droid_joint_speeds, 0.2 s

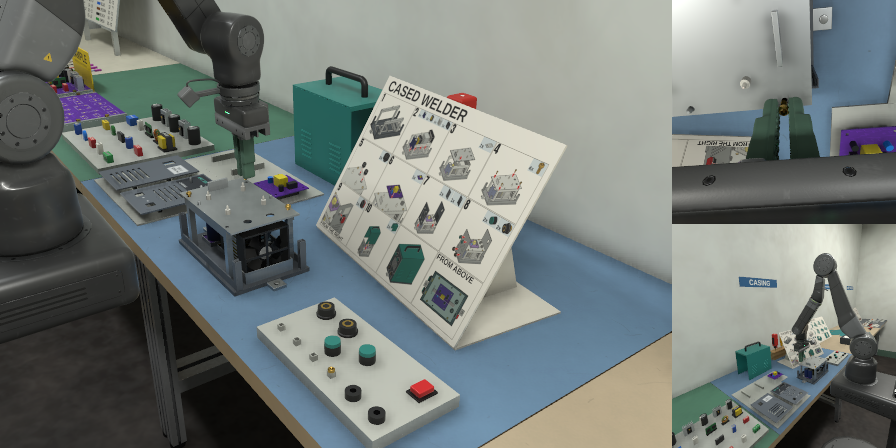R joints -14 34 114 -1 31 14, 420 21 924, 2 0 -100, -1 100 0, 8. Torso joints 511. Base. Camera -54 -946 1339, 51 74 -44, 82 -57 0

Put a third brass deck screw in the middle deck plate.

[-0.02, 0.06, 0.03, -0.06, -0.11, 0.07, 1.00, 0.000, 0.000, 0.000, 0.00]
